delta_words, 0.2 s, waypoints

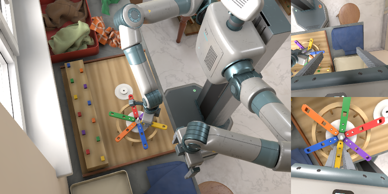R 110 1356 563, 0 100 0, 25 0 97, 21. L 219 1098 312, 0 100 0, 29 0 -96, 128. Base. Camera 1465, 7 89 46, 100 -7 0

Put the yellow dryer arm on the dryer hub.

R down 5 close 21 L right 0 tipaway 0 B500500500
